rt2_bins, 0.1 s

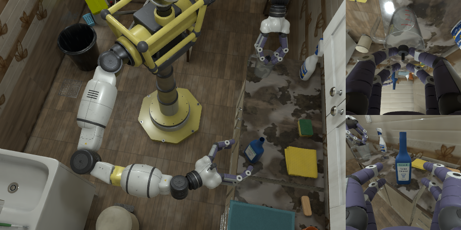R 797 -203 153, 25 94 -21, 97 -26 0, 128, tips 29 -77 234, 29 76 234, -29 77 234, -29 -77 234. L 537 356 174, 39 -42 -82, 73 68 0, 29, tips 30 27 235, 29 -28 235, -29 -21 233, -29 22 233. Camera 915 -662 1526, -34 26 -90, 68 73 -5

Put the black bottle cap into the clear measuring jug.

0 128 128 128 128 128 128 93 128 128 128 128 128 128 128 128 128 128 128 128 128 128 127 128 128 128 237 127 129 128 128 128 128 128 128 128 128 128 128
